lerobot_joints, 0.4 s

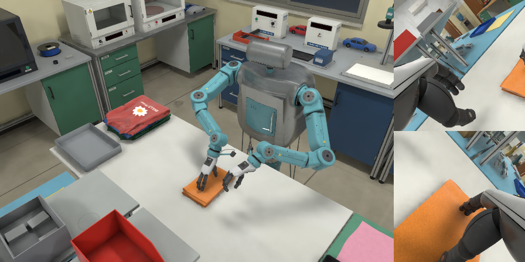R joints 89 4 -98 73 45 -66 77, 602 35 30, 0 0 -100, 100 9 0, 96, tips 15 -12 123, 21 105 124, 4 106 125. L joints 56 41 -40 104 35 -61 29, 635 204 142, 33 -9 -94, -90 25 -34, 41, tips 15 -19 124, 21 -74 125, 4 -75 125. Torso joints 249. Base. Camera 1415 830 1204, -55 -58 -60, -70 71 -4
{"right_j1.pos": 89.4, "right_j2.pos": 4.4, "right_j3.pos": -98.3, "right_j4.pos": 73.0, "right_j5.pos": 45.3, "right_j6.pos": -65.7, "right_j7.pos": 77.0, "right_grip.pos": 100, "right_thumb_x.pos": 15.2, "right_thumb_y.pos": -12.2, "right_thumb_z.pos": 123.0, "right_index_x.pos": 21.0, "right_index_y.pos": 105.4, "right_index_z.pos": 124.3, "right_middle_x.pos": 3.9, "right_middle_y.pos": 105.9, "right_middle_z.pos": 125.1, "left_j1.pos": 56.3, "left_j2.pos": 40.9, "left_j3.pos": -40.1, "left_j4.pos": 104.2, "left_j5.pos": 35.0, "left_j6.pos": -61.2, "left_j7.pos": 29.2, "left_grip.pos": 42, "left_thumb_x.pos": 15.3, "left_thumb_y.pos": -19.1, "left_thumb_z.pos": 124.2, "left_index_x.pos": 21.0, "left_index_y.pos": -74.4, "left_index_z.pos": 124.8, "left_middle_x.pos": 4.1, "left_middle_y.pos": -74.8, "left_middle_z.pos": 125.2, "t1.pos": 249.0, "forward.pos": 0.0, "left.pos": 0.0, "turn_left.pos": 0.0}

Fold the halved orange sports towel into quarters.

{"right_j1.pos": 89.0, "right_j2.pos": 4.3, "right_j3.pos": -98.4, "right_j4.pos": 72.6, "right_j5.pos": 45.1, "right_j6.pos": -65.4, "right_j7.pos": 77.0, "right_grip.pos": 100, "right_thumb_x.pos": 15.2, "right_thumb_y.pos": -12.3, "right_thumb_z.pos": 123.4, "right_index_x.pos": 21.0, "right_index_y.pos": 105.6, "right_index_z.pos": 124.3, "right_middle_x.pos": 3.9, "right_middle_y.pos": 106.9, "right_middle_z.pos": 125.1, "left_j1.pos": 56.3, "left_j2.pos": 40.9, "left_j3.pos": -40.1, "left_j4.pos": 104.2, "left_j5.pos": 35.0, "left_j6.pos": -61.1, "left_j7.pos": 29.2, "left_grip.pos": 42, "left_thumb_x.pos": 15.2, "left_thumb_y.pos": -19.2, "left_thumb_z.pos": 124.2, "left_index_x.pos": 21.1, "left_index_y.pos": -75.1, "left_index_z.pos": 124.9, "left_middle_x.pos": 4.2, "left_middle_y.pos": -74.8, "left_middle_z.pos": 125.2, "t1.pos": 249.0, "forward.pos": -0.2, "left.pos": 0.0, "turn_left.pos": 0.0}
